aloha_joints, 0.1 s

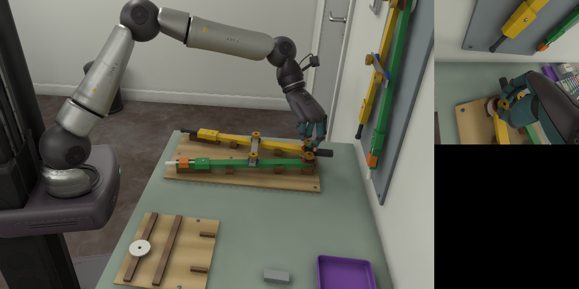R joints -36 44 -44 70 -5 59 69, 665 16 68, -1 0 -100, 48 -88 -1, 15, tips 17 32 124, 24 62 125, 6 63 126, -10 40 61, -21 40 56. Torso joints 492. Base. Camera 335 -785 593, 9 83 -54, 99 -12 -1
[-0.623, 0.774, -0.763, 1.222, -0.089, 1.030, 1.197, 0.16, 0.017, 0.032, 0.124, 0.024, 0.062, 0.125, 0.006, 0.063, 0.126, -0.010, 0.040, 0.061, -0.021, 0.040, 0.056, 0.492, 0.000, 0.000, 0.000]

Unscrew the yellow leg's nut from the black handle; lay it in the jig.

[-0.505, 0.597, -0.575, 1.413, -0.100, 0.679, 0.712, 0.01, 0.016, 0.047, 0.119, 0.022, 0.055, 0.122, 0.006, 0.055, 0.122, -0.010, 0.040, 0.058, -0.021, 0.040, 0.054, 0.491, 0.000, 0.000, 0.000]
